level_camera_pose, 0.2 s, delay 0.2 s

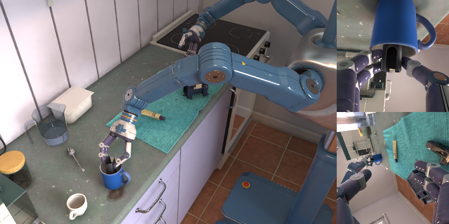R 78 749 1322, -54 46 -71, 34 89 31, 70, tips 0 -44 145, 12 42 147, -12 43 147. L -191 822 695, -36 67 -65, 88 2 -47, 25, tips 0 20 146, 12 -22 147, -12 -21 146. Camera 1835, 0 65 76, 100 -1 0
R520687581446546429534589531070t500500500i500500500m500500500 L452705424464567435588502453025t500500500i500500500m500500500

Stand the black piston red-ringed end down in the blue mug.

R519687581446546429535589531070 L452707424464567435588502453010t500482493i500515495m500512496
